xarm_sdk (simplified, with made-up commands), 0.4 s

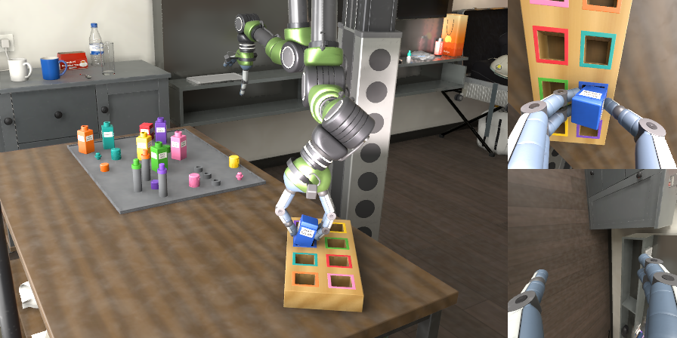R 224 -539 120, 26 -58 -77, 31 -71 63, 126, tips 0 -75 146, 12 74 147, -12 74 147. L 196 658 62, -1 1 -100, 98 -20 -1, 30, tips 0 23 144, 12 -24 147, -12 -24 147. Base. Camera 431 1627 574, -12 -92 -36, -99 12 2
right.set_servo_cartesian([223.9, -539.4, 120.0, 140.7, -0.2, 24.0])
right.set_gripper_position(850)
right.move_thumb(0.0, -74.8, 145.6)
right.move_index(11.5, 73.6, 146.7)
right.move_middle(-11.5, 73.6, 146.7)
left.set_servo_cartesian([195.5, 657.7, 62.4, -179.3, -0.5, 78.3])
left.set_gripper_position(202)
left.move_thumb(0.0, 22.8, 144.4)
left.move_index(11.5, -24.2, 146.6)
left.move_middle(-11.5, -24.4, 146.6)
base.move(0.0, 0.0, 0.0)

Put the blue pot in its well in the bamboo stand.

right.set_servo_cartesian([224.1, -539.1, 120.4, 140.7, -0.1, 24.0])
left.set_servo_cartesian([195.6, 657.0, 75.9, -179.1, -0.3, 78.2])
left.set_gripper_position(99)
left.move_thumb(0.0, 14.6, 142.4)
left.move_index(11.5, -14.2, 144.3)
left.move_middle(-11.5, -14.2, 144.1)
